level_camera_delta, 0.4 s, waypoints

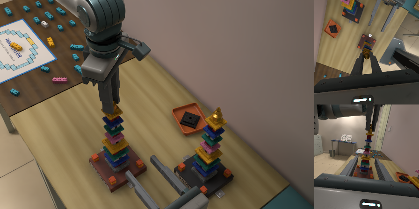R -17 769 461, -61 0 79, 79 0 61, 62. L -92 643 560, 0 100 0, -34 0 -94, 23. Camera 1674, 2 75 66, 100 -2 0

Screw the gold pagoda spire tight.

R500500500 L500500500500429500510
